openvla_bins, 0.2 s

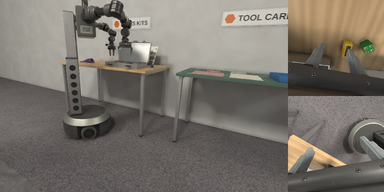R -183 -394 1504, -4 96 29, -93 7 -36, 110. L -451 -579 2171, -3 96 28, 55 -22 81, 54. Base. Camera 1007, 4 -96 -28

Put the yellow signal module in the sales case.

128 128 128 128 128 128 255 143 132 147 122 118 115 125 128 128 128
